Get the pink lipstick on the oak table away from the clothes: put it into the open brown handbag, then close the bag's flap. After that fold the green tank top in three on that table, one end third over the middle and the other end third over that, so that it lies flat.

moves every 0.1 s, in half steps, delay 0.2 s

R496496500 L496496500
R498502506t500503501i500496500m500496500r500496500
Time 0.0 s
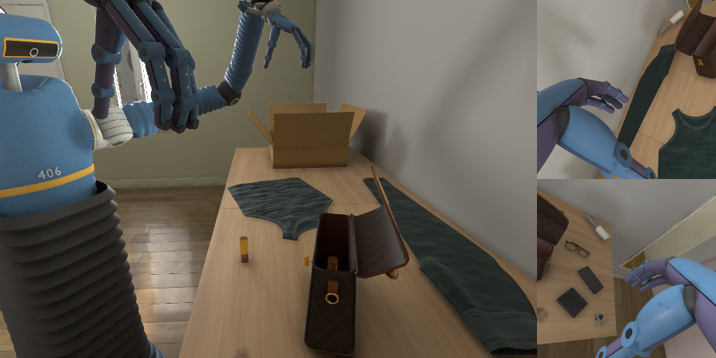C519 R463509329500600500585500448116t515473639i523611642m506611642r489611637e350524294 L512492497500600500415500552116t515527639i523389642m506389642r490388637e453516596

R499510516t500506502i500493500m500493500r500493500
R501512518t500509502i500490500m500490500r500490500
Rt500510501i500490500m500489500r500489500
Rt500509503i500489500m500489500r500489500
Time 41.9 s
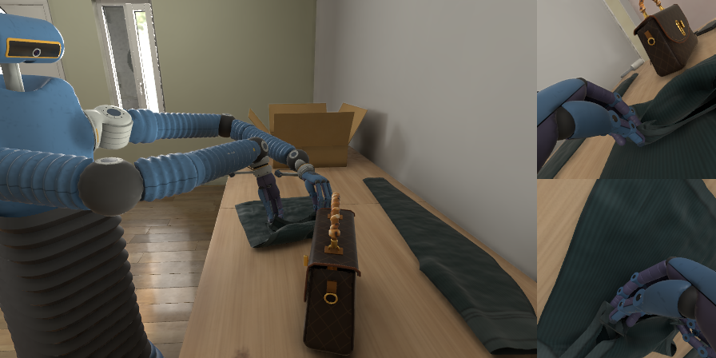C519 R500609460516560422530572562000t514537644i523552643m506548641r490544638e418550386 L539609472508585447454550573004t515466644i523447642m506447642r489453638e445554607

hold
L498496498500500498500
hold
hold
hold
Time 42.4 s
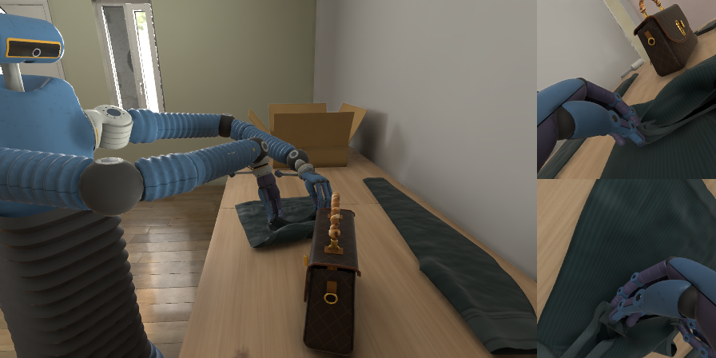C519 R500609461516561422530572562000t514537644i523552643m506548641r490544638e418550386 L539609472509585447455551573004t515466644i523447642m506447642r489453638e445554607

R496496500t501511499
Rt501503500i499497497m500502500r499506500 Lt501496500i500503499m500500499r500495500
Rt501490501i500506499m500510501r499515500 Lt500508501i500494500m500494500r500487500
Rt501483501i500512499m500514501r500520501 Lt500515501i500489500m500490500r500490499
Rt501482501i500512500m500515501r501514500 Lt500516500i500489500m500491500r500490500
Rt500489500i500507500m500508500r501508499 Lt500510500r500493500
Rt500496500m500503500r500502499 Lt500503500i500498500
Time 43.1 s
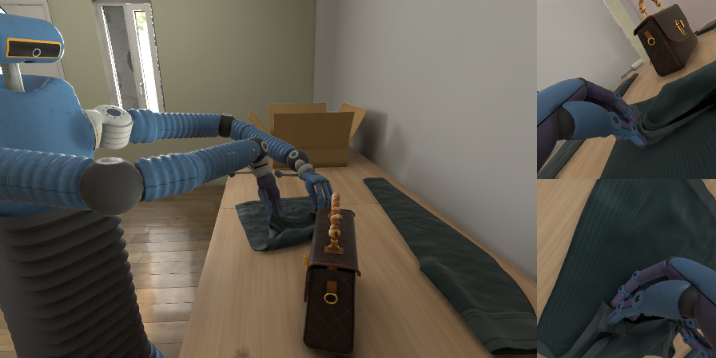C519 R500609461516561422530572562012t515529644i523557642m506557642r489557638e418550386 L539609472509585447455551573016t515472644i523442642m506441642r489443637e445554607

Lr500497500
hold
hold
hold
hold
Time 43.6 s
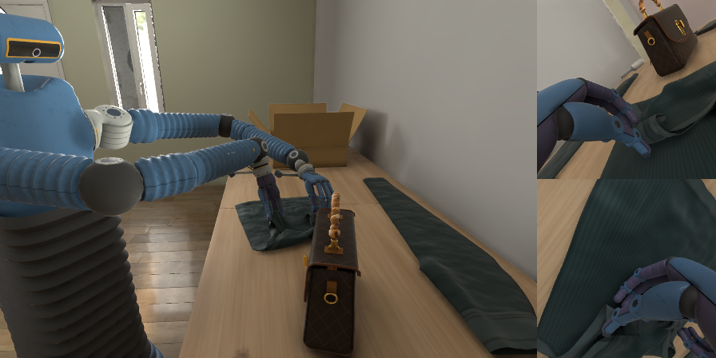C519 R500609461516561422530572562030t515518645i523563642m506563642r490564637e418550386 L539609472509585447455551573031t515482644i523436642m506436642r489436637e445554607

R496494502502500500500i500502501m500502501r500501500 L496492502502500500500m500499500r500499500
R496492506506500502500t500499500i500503501m501504501r500502500 L496492506506500502500t500501500i500499500m500498500r500498500
R493488514514498505500i500503500 L493488514510498502500
R493486520522498505500t500498500m500503500 L491484520516498505500t500502500i500498500m500498500r500498500
R491482524528496507500t500497500m500502500r500502500 L491482526520498505500t500503500i500498500m500498500r500498500
R491480528532496509500i500501500 L491480528522496505500t500502500
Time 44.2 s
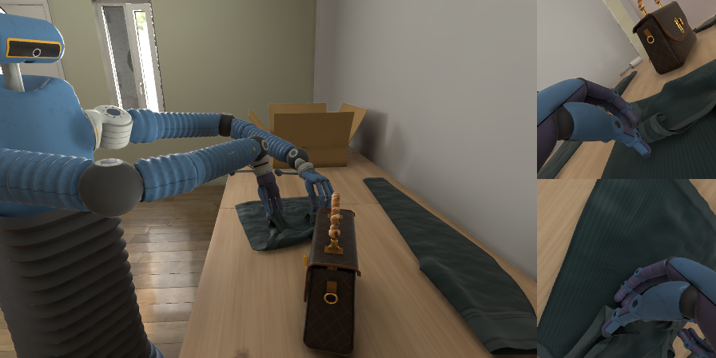C519 R499608463515566427528568567034t515518645i523566643m507567643r489566637e417552384 L538608475508587452453546576033t515482644i523435642m506434642r489434637e444552608

R491478528536496510500t500497500i500502500m500501500r500503500e496512490 L491478528524496507500t500503500i500497500m500497500r500497500
R491474524536496508500i500502500e497494482 L491476526526496507500i500498500m500498500r500498500
R493468516534496508500t500498500i500503500m500502500r500503500e497482478 L493470520526496507500t500503500i500497500m500497500r500498500
R493466512534496510500e497486480 L493466514524496505500r500498500
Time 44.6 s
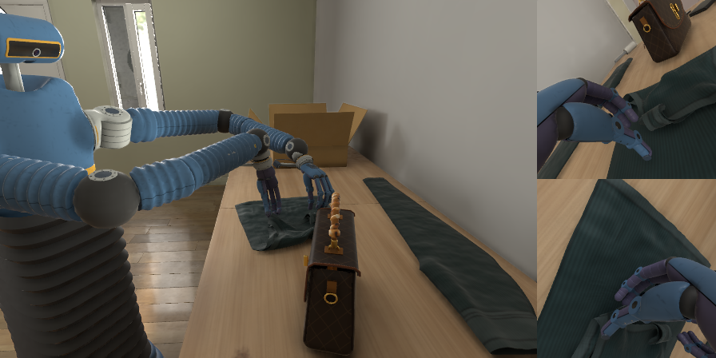C519 R497605470512582445522552582039t515514645i523568642m506569643r489569637e416554379 L537605481505594467450531581039t515485644i523432642m506432642r489431637e443548609

R494464510536496510500t500498500i500502500m500502500r500502500e495490476 L495464512524496505500t500502500i500498500
R492468510536496510500i500502500m500502499e495492476 L497468514524498505500t500502500i500498500m500498500r500498500
R481476521530488511500t500498499r500501500e498492490 L503478526520508503500
R470486533522480511500r500501500e502494506 L506488540514518501500r500499500
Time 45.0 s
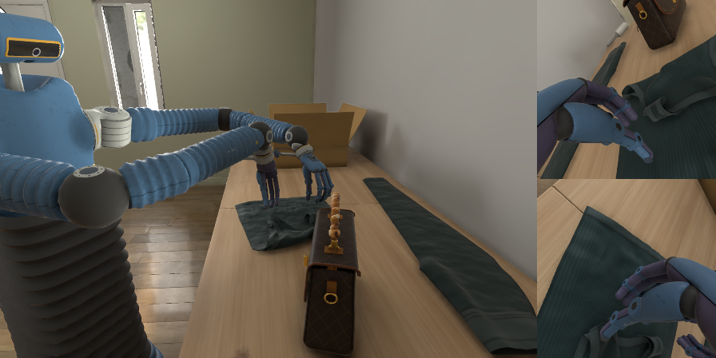C519 R496600474508594467517531594043t515512645i523571642m506571643r489571637e415550372 L536599486502599484446515583044t515488644i523429642m506429642r489429637e445546607

R460500548518474509500r500501500e505492518 L510500554510526500500
R453512554516470509500t500498500i500501500m500501500r500501500e507506526 L513510563508530498500t500501500i500499500m500499500r500499500
R449518554514468509500t500498500r500501500e507530532 L515516565506532498500
R450520552514470509500e506548536 L515518565506532498500
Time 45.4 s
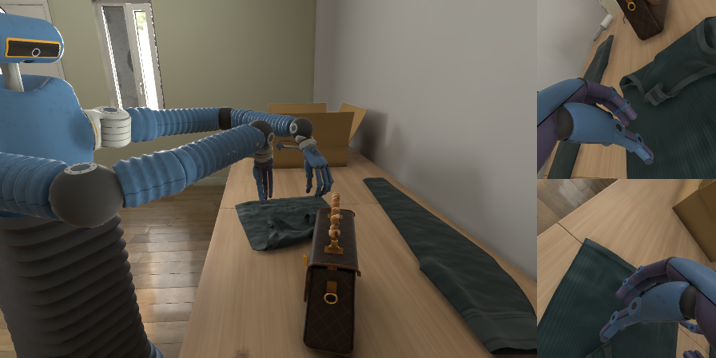C519 R490599483505598483500517599045t515512644i523572642m506572642r489573637e415548373 L538599496500600493459506591047t515489644i523428642m506428642r489427637e445546608

R454516550510478506500 L515516561506524498500
R456516548506486504500 L513516557504516498500
R460514542 L510514550
R466514534502498500500 L508512540
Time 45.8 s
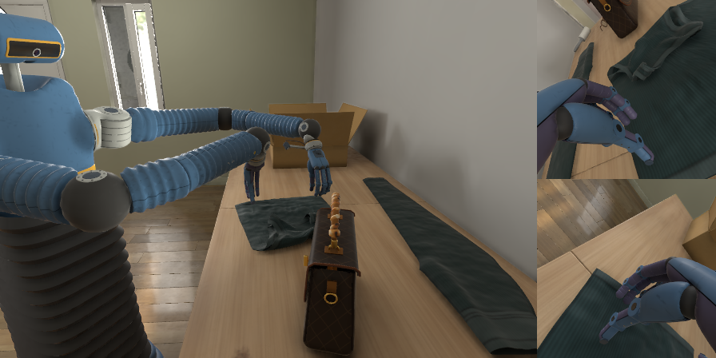C519 R481603493502600492482509598048t515510644i523573642m506573642r489573637e415555376 L542603508500600497476503597048t514490644i523427642m506427642r489427637e444546609

R477510525 L505506526
R485504515 L501502514
L500500506
L498498502
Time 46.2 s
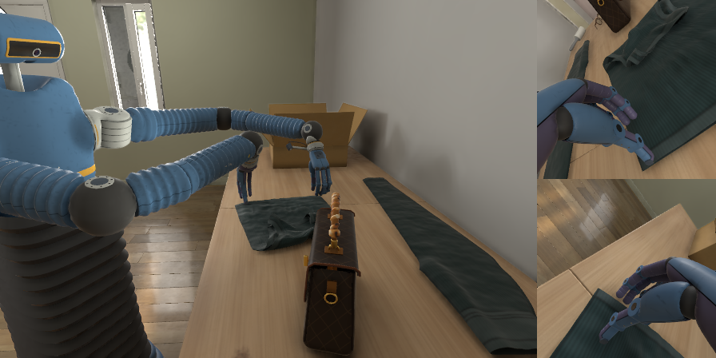C519 R475607502502600493479507597048t515510644i523573642m506573642r489573637e416558380 L544606517500600498479502598048t514490644i523427642m506427642r489427637e442546611

hold
hold
R496502500 L496500500
R496508500500498500500e501502512 L496506502
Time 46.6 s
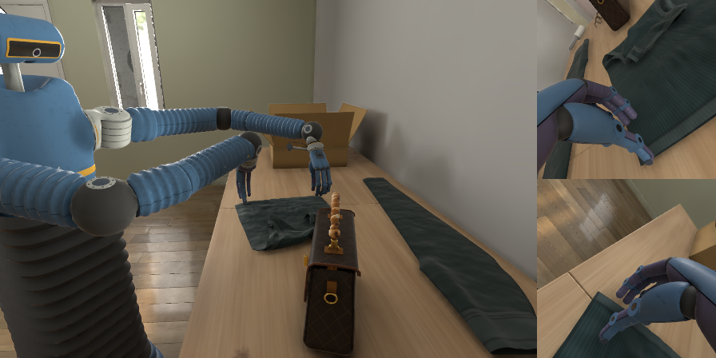C519 R474607502502600493479507598048t515510644i523573642m506573642r489573637e416559380 L544607518500600498479502598048t514490644i523427642m506427642r489427637e442546611

R496516500e501508514 L494514504500498500500
R496520500500498500500 L494518506
R494522500 L496518504
R496516500 L498514502
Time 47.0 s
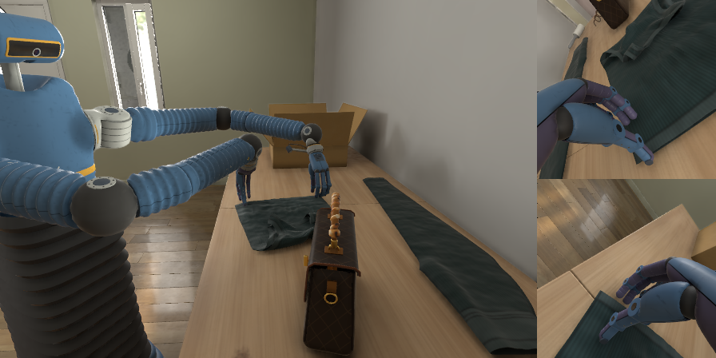C519 R474611502502600493478507597048t515510644i523573642m506573642r489573637e416560380 L544610518500600498478502598048t514490644i523427642m506427642r489427637e441546611

R498508500 L498508500
R498502500 L496504500
R498500500
hold
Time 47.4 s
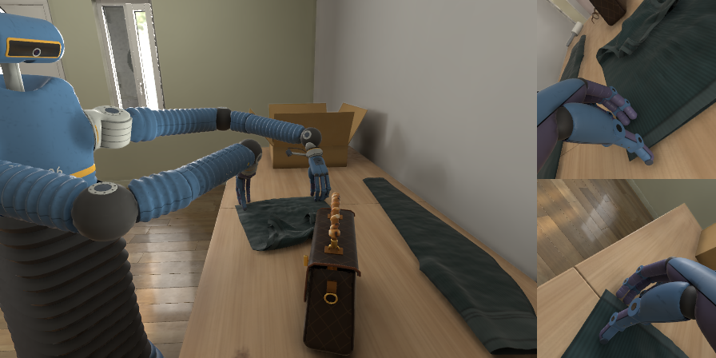C519 R474613502502600493478507597048t515510644i523573642m506573642r489573637e415562381 L544613519500600498478502598048t514490644i523427642m506427642r489427637e441547611

Rm499500501
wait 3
Rm500501500 L498496498
R498500498 L498498498
L498500498
R498502498i500501500 L498502500
Rt500501500 L498504500
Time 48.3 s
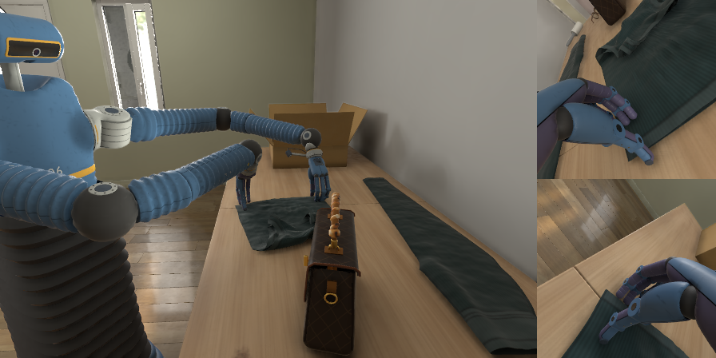C519 R474614502502600494478507597048t515509644i523572642m506573642r489573637e415562381 L544614519500600498478502598048t514490644i523427642m506427642r489427637e441547611

Rm501500500
R498502498t500502500i500499500m501498500r500498500 Li500501500m500502500r500502500
Rt500503500m500499500r500496500 L498502498m499500500r500503500
R498504496t500507501i500497500m500498500r500495500 Lt501495501i500503500m500501500r500505500
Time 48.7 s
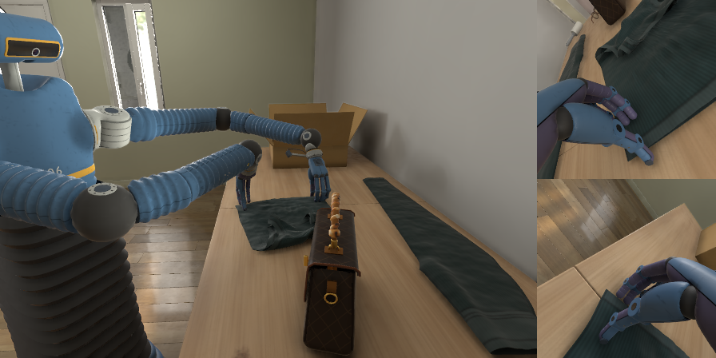C519 R474614502502600494478506597048t515510644i523573642m506573642r489573637e415562381 L544614519500600498478502598048t514491644i523428642m506427642r489427637e441547611

R498502496498500500500t500512501i500494499m500497499r500496500 L498502496t501490501i500505499m500502499
R498502494496500498500t501513501i500493499m500496499r500497500 Lt501487501i499506499m500503499
R498502496496500498500t501512501i499494499m500496499r500497500 L498502496m500503499r500502500
R498502496496500500500t501511501i499495500m500496500r500496500 L498502494t500488501i499505500m500504500r500503500
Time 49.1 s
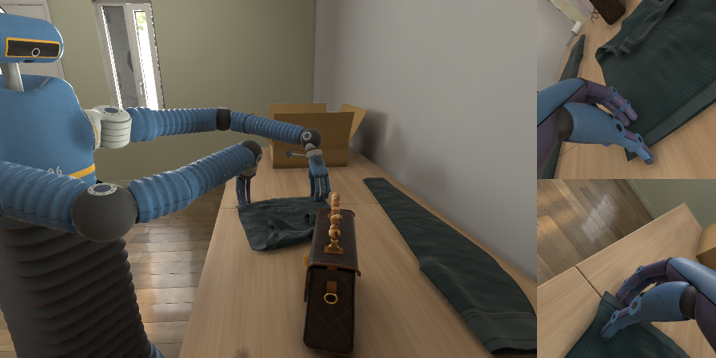C519 R474614502502600493478507597039t514515644i523569641m506570641r489568637e415562381 L544614518500600498478502598044t515488644i523431641m506429641r489432637e441547611

R498502498496500500500t501511501i500495500m500496500r500496500 Lt500489501i500505500m500504500r500504500
R498502498496500498500i500496500m500496500r500496500 L498502494t501489501m500504500r500504500
R498502498496500498500t501510500i500496500m500496500r500496500 Lt501489501i500505499m500504500r500504500
R498502498496500500500t501510500m500497500r500496500 L498502494t501489500i500504499m500504500r500504500
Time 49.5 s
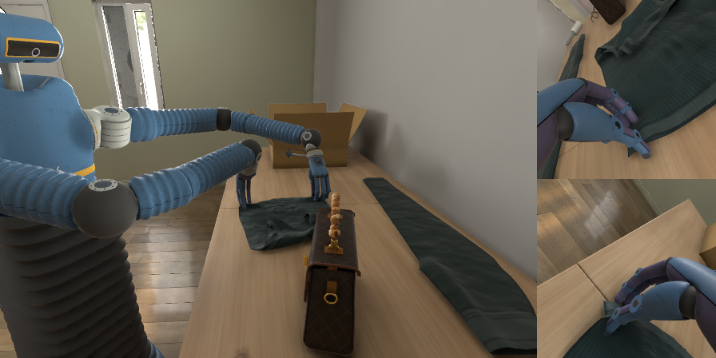C519 R474614501503599489478511597026t515522645i522561641m506565641r489563637e416560381 L544614518500600498478502598031t514481645i522437641m506434641r489436637e442547611

R498504498494500500500t501510500i500497500m500497500 Li500504499
R496504498494500498500t500510500i500496500m500496500r500496500 L498502494t501490500i500504500m500503500r500503500
R496502498492500498500t500510500m500496500r500496500 L498502494t501490500i500505500m500504500r500504500
R498502498492500498500t501510500i500496500m500496500r500496500 Lt501490500i500505500m500504500r500504500
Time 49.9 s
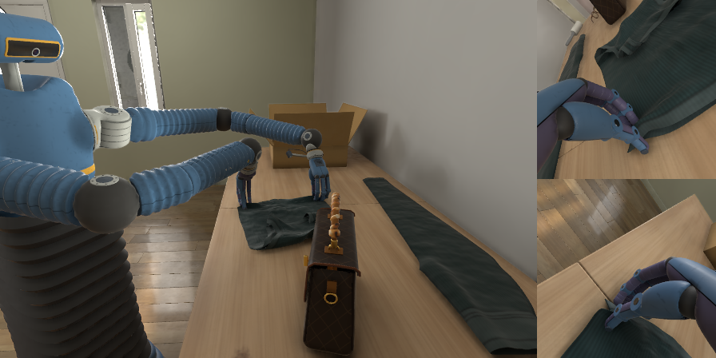C519 R474614501504599485478516596017t515526645i522557641m506560641r489559637e416558382 L544614517500600498478502598021t515475645i522441640m506439641r489440637e442547610

R498502498490500498500t501510500m500497500r500497500 L498502494t501490500i500505499m500504500r500504500
R496502498490500498500t501509499i500496499m500497500r500497500 L498502494t501490500i500505499m500504500r500504500
Rt501509499i500496499m500497500r500497500 Lt501490500i499505499m500504500r500504500
R498504498496500500500t501509499i500496499m500497500r500497500 L498502496t501490500m500503500r500504500
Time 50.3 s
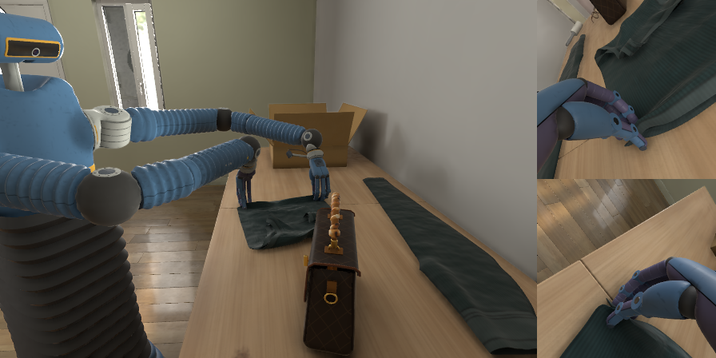C519 R475614500505598479478522595009t515531645i522554641m506556641r489555637e417555384 L544614517500600498478502598012t515471644i523445640m506443641r489445637e442547610

Rt501510499i500496499m500496499r500496500 Li499504500m500503500r500503500
Ri499495499r500496500 Lt501491499
R496502498t501510499m500496499 Lm500503500r500502500
Rt501511499i499495499r500497500 Lt501490499i500504499
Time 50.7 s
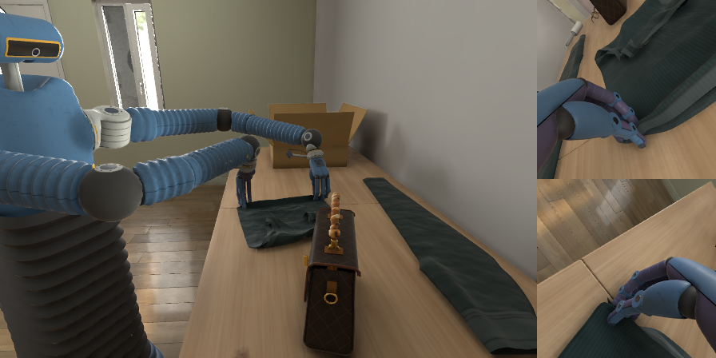C519 R475614500506597477478524595005t515533644i523552640m506554641r489551637e417554385 L544614516500600498478502598006t515468645i522448640m506447641r489449637e442548610

L496502498t501490500i500505499m500504500r500503500
Ri500495499 Lt501489500
R498504496m500497500r500498500 Li499505499
Ri499495499 Lt501489499
Rt501512499i499495499
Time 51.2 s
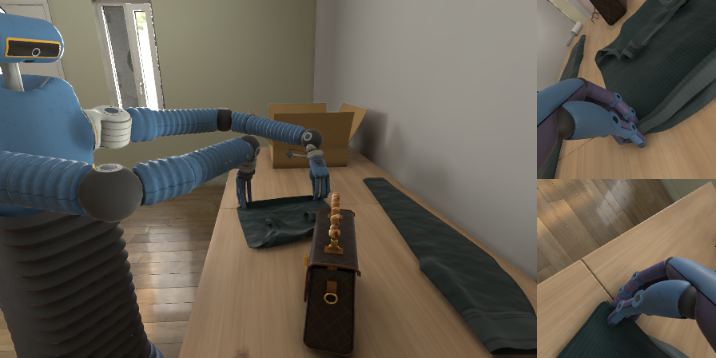C519 R475614500506597477478524595004t515532644i523551641m506552642r489549638e417554385 L544614516500600498478502598004t515468644i522450641m506449641r489452638e442548610

Rt501513499i499494499m499497499r500497499
R498502498 Lr500501500
R498498496 L498498498
R498490494m500497499 L498490496
R498476492 L498474494i500505498m500503499
R498460490502500500500 L500458490502500500500t501488499
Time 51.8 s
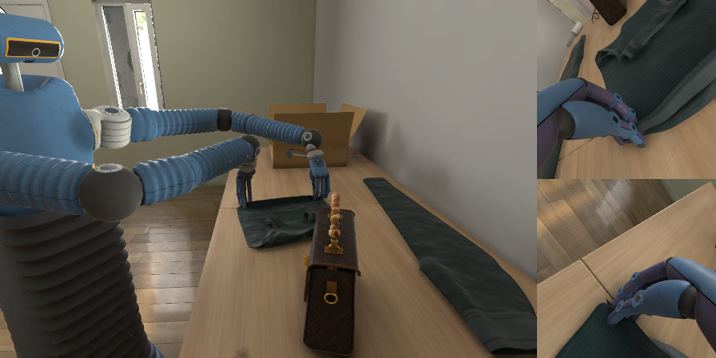C519 R475613499506597477478524595003t515532644i523551642m505551642r489548638e417554385 L544614516500600498478502598004t515467644i522449641m506449642r489453638e443548610

R499450480510500502500m500497499 L503448480508498500500i499506498r500501500
R499446468522500505500e492512462 L505448470514498503500
R502450458530500507500e486514445 L508450462520500505500m499504499
R504452454534500508500e485508441 L512452459522500505500
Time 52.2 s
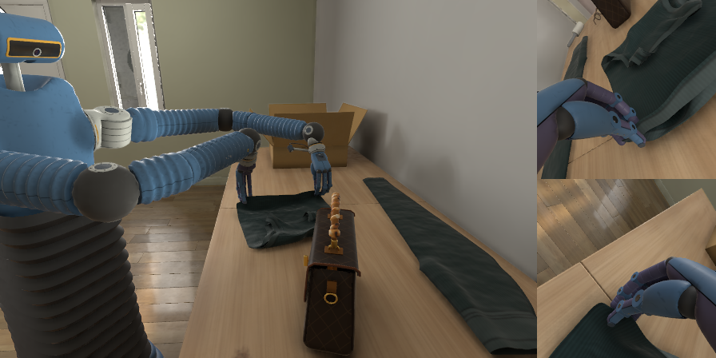C519 R475605496504599484478517596003t515532644i523551642m506551642r489548638e416553379 L545605512499600503477497597003t515467644i523450641m507449642r489453638e446547607

R506454454534500510500e483506443 L512452457524500505500
R504454456534500510500i499493497e482508447 L512452460522500505500r500501499
R502460460530500507500t501513499e484506453 L510456464520500503500
R502464466526500507500m500496498e486502463 L507462470518500503500
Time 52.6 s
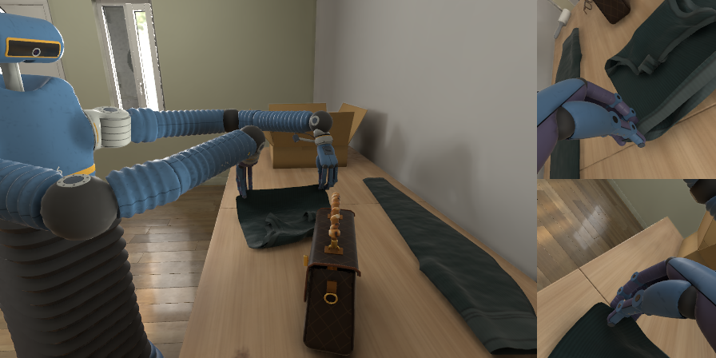C519 R476596489499600505478495597003t515533644i523551642m506551642r489548638e413553367 L548597505496598517478483596003t515467644i522450642m506449642r489453638e453548599

R501474478518500505500r501497499e491500480 L505474478514500503500
R501482486512500503500e496498492 L503482488
Re500502500 L500492496504500500500
hold
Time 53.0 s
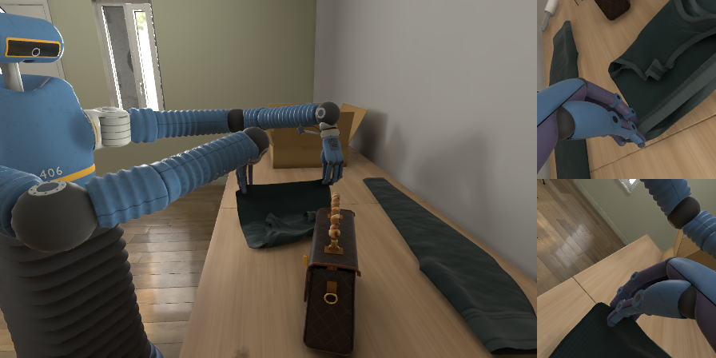C519 R477590484495597522478477595003t515533644i523551642m506551642r489549638e409552357 L549590500493596528478471593003t515467644i522449642m506449642r489454637e461546589

hold
R496496498
L496496498
L496496498
hold
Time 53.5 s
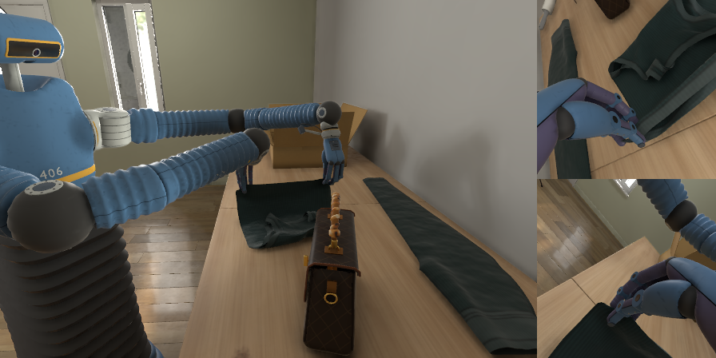C519 R477590483495597523478476595003t515533644i523551642m506551642r490548638e409552356 L550590500493596529478471593003t515467644i522449642m506449642r489454637e461547589

R496496500
hold
R496496500
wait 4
R498498492504500500500 L500496492502500500500
R501500480506500502500e496516496 L503498482506500500500
R506502460510500502500e489520481 L506500464514500503500
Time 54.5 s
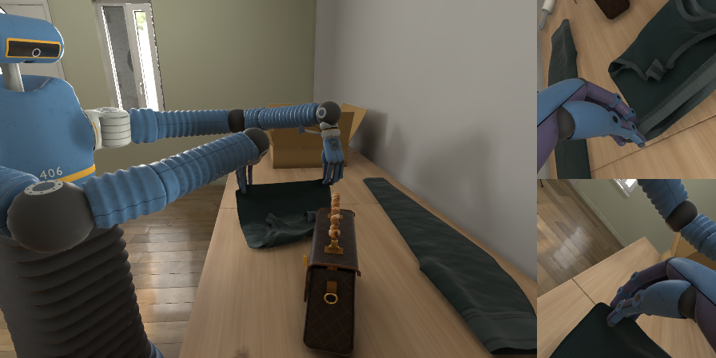C519 R476590483495597523478476595003t515533644i523551642m506551642r490548638e409552356 L550590500493596529478471593003t515467644i522449642m506449642r489454637e462547588

R509502442516500503500e483532471 L510502450522500505500
R511508424522500505500e474554461 L515508433528500505500
R516514417524500507500 L517512425530500505500
R516520419522500507500 L517514425528500507500
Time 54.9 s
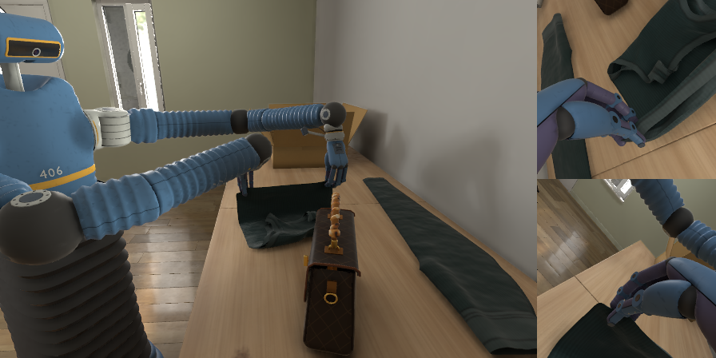C519 R478591476493595530478469593003t515533644i523551642m506551642r490549638e406556351 L551591494491592537479462590003t515467644i522449642m506449642r489454637e467547580

R514522423520500505500 L515518431526500505500
R511528426518500505500e475556481 L515522437522500503500e537500400
R511532428516500505500t500513499e477548485 L515526439520502503500
R513532429516500503500e478546491 L515528439520502503500
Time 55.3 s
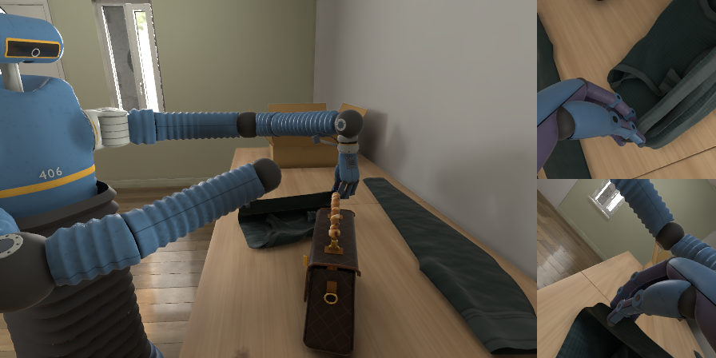C519 R481595460490589545480454586003t515533644i523551642m506551642r490549639e399569343 L555594480487583555481444580003t515467644i522449642m506449642r489454637e477547559

R513532431514500503500 L513528437518502503500
R511526440512500503500 L511522444516500503500
R508518450508500502500 L508516456512500501500
R504512462504500502500 L507510468508500500500
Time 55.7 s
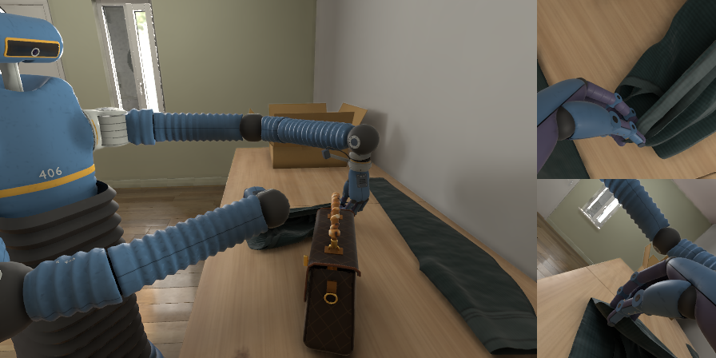C519 R485602444487582556481442580003t515533644i523551642m506551642r490549639e392581338 L558601466485573567484431571003t515467644i523449642m506449642r489454637e483547535

R503506470502500502500 L505504476
R501504480502500500500 L503502482502502500500
R499500488502500500500 L501500488
R496498494
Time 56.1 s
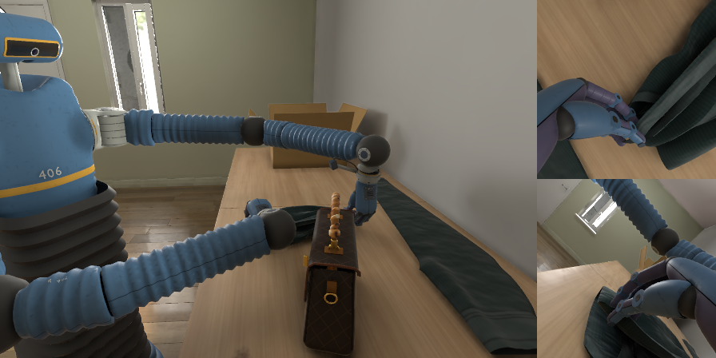C519 R486605436486579559482439577003t515533644i523551642m506551642r490549639e390583337 L560604459484569571484428567003t515467644i523449642m506449642r489454637e484548527

Li499507498
hold
Lt501488499
Lm500504498r500501500
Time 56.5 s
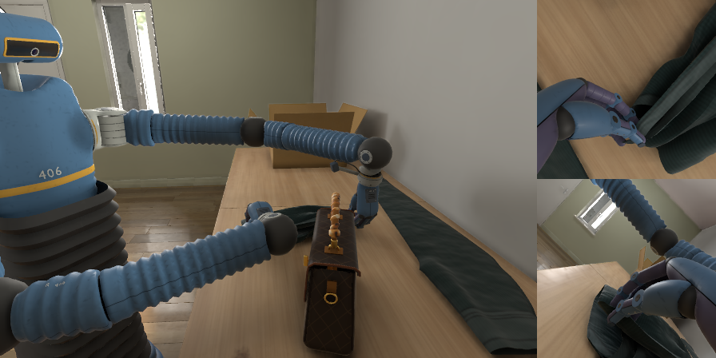C519 R486606435486579560482439577003t515533644i523551642m506551642r490549639e390583337 L560604458484569571485427567003t515467644i523449642m506449642r489454637e484548526

L498496500
hold
R496496504 L498496504
R496498508 L496496510
R493498516e508498508 L493498522
R489498524 L491500530
R491498522 L491502528
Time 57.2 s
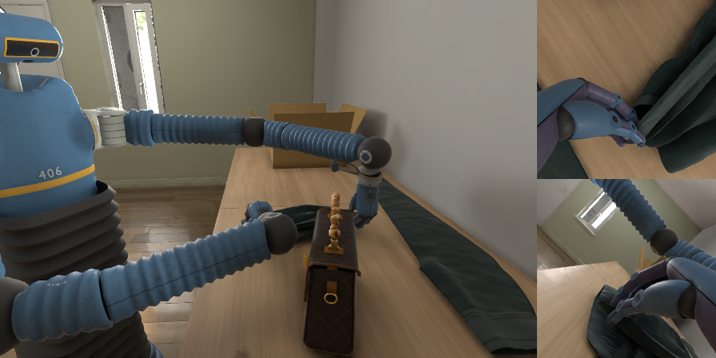C519 R486606436486579560482439577003t515533644i523551642m506551642r490549639e390584338 L560604459484569571485427567002t515467644i523450642m506449642r489455637e484548527

R493498516 L493498520
R494496508r500496498 L494498508
hold
R496496500
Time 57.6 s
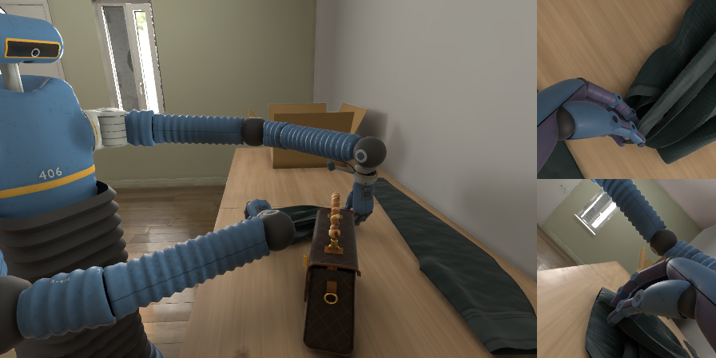C519 R485606440486579560482439577003t515533644i523551642m506551642r490549639e391584338 L559605464484569571485427567002t515467644i523450642m506449642r489455637e483549533

hold
hold
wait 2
L498496500
hold
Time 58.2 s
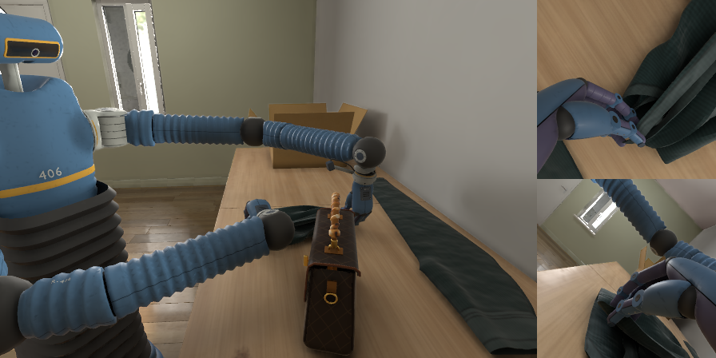C519 R485606440486579560482439577003t515533644i523551642m506551642r489549639e391584338 L559606465484569571485427567002t515467644i523450642m506449642r489455637e483549533

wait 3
R496496500498500500500 L498494500498498500500
R496496498496500500500t501510500i499495498m500497499r500498498 L498494498496498500500t501491499i499505498m500503499r500498500
R498496496494500498500t500503500i499498499m500500499r500502499 L498496498494500498500t500498500i500501499m500500499r500495500
R498496496494500498500t500496500i500503500m500503500r500506499 L498496496494500498500t500504500i500496500m500496500r500490500
R496496496492500498500t500498500i500501500m500502500r501504499 L498494498492500498500t500502500i500498500m500498500r500494500
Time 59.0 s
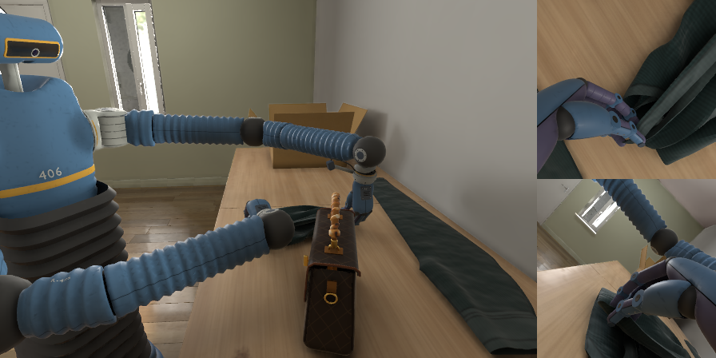C519 R485606440486580558482440578003t515533644i523551642m506551642r489549638e391583338 L559605464484570570484429568003t515467644i523450642m506449642r489454637e483549533

R496494496492500498500t500494500i500505500m500505500r500506500 L498494496492500498500t500506500i500495500m500496500r500494500
R498494496492500498500t500498500i500501500m500501500r500502500 L498496496490500498500t500502500i500499500m500499500r501498500
R500494496490500498500t500495500i500504500m500504500r500504500 L498496494488500497500t500505500i500496500m500496500r501495500
R498494496488500497500t500498500i500502500m500501500r500501500 L498494496486500497500t500502500i500499500m500499500r500498500
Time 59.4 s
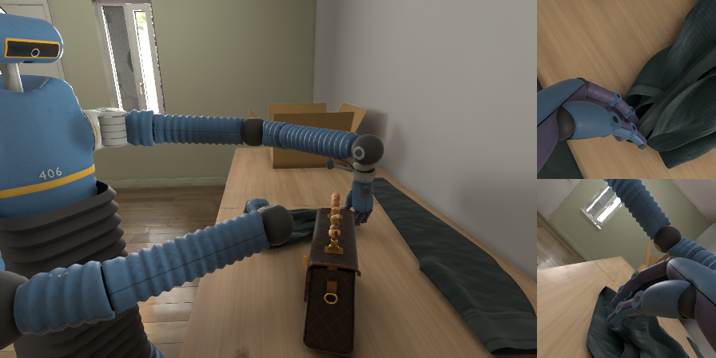C519 R485606439488584553481445581011t515529644i523555642m506556642r489556638e392580337 L559606463485575565483433573011t515471644i523445642m506445642r489445637e483550536

R498492498480500495500t500495500i500505500m500504500r500504500 L498494498478500495500t500505500i500496500m500495500r500496500e493506528
R498492498472500493500t500498500i500501500m500501500r500501500 L498494500470500493500t500502500i500499500m500499500r500499500
R496490500470500493500t500495500i500504500m500504500r500504500e520438503 L496492502464500490500t500505500i500496500m500496500r500496500
R496490500468500493500t500498500i500501500m500501500r500501500 L496494502462500490500t500502500i500499500m500499500r500499500
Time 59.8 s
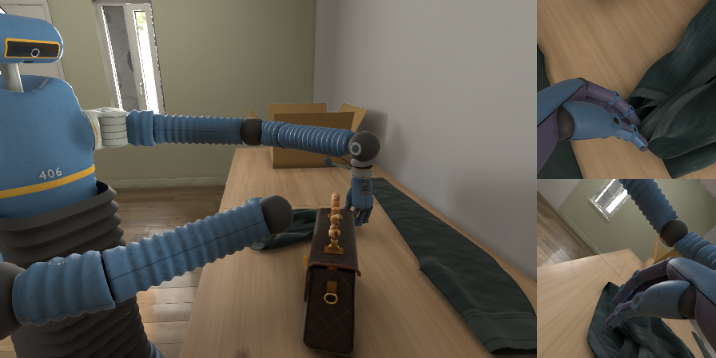C519 R486606438490591541479458588018t515526644i523559642m506558642r489559637e393572336 L560606462488584553481446582017t515474644i523442642m506442642r490441637e481551544

R498490500468500491500t500495500i500504500m500504500r500504500 L498494500462500490500t500505500i500496500m500496500r500496500
R498492500468500491500t500495500i500504500m500504500r500504500 L498496498464500492500t500505500i500496500m500496500r500496500
R498494492468500493500t500496500 L500494492464500492500
R499492482468500493500 L503494486464500490500
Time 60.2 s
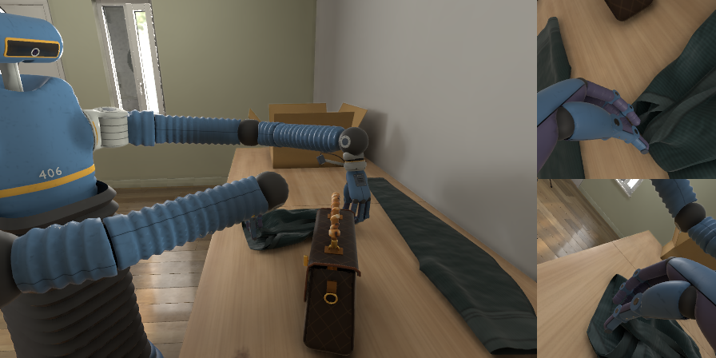C519 R486606437496598519478480595026t515521644i523562642m506562642r489563637e396559336 L560606461494596529478471593025t515478644i523438642m506438642r490437637e477555556

R499492476472500493500 L503494480466500490500
R501494472474500493500e510454508 L505492474470500493500
R504494464482500495500e506466504 L508492466478500495500
R504486462490500498500 L510488464488500497500
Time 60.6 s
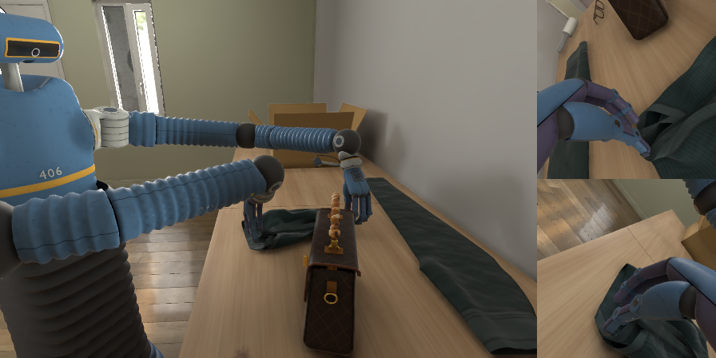C519 R487605432500600501477499597029t515520644i523564642m506564642r489565638e398551336 L561606456499600507478493597029t515480644i523436642m506436642r490435637e474559562

R501464470496500500500 L507464470494500498500
R499438484498500500500t500499500m500501500r500501500 L503438484t500501500i500499500m500499500r500499500e509482482
R494424496 L498422502498500500500e506474492
R486426497t500498500i500501500m500501500r500501500 L497422518t500502500i500498500m500498500e504476498
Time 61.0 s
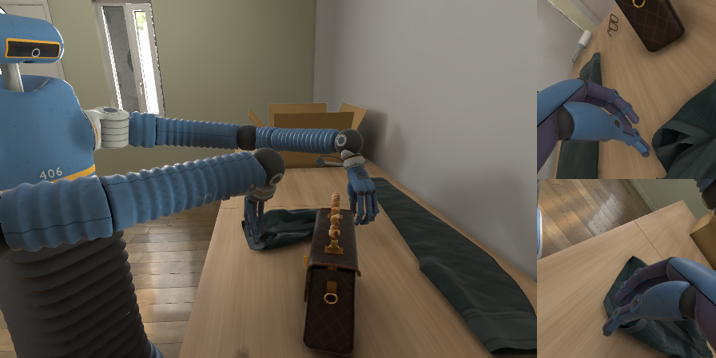C519 R488599425501600494477507597029t515519644i523564642m506564642r489565638e397542334 L564600450501600499477501597030t515481644i523436642m506436642r490435637e475559560

R476442491t500496500i500504500m500503500r500503500 L504440536t500504500i500497500m500497500r500497500e500484506
R469454481t500498500i500502500m500501500r500501500 L512456549t500502500i500499500m500499500r500499500
R463464474500500500500t500496500i500504500m500504500r500504500 L515462557t500504500i500496500m500496500r500496500
R461464474t500498500i500501500m500502500r500502500e481484475 L513462559t500502500i500498500m500498500r500498500
